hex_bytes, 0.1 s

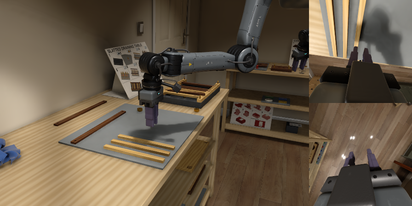R 857 325 1601, 9 94 34, 96 -18 22, 40. L -8 378 896, 0 100 0, 43 0 91, 19. Base. Camera 469, 0 32 95, 100 0 0

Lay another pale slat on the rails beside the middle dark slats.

80080080080080080092D7FF7CD88F7EC7FF7E5CC0800800800
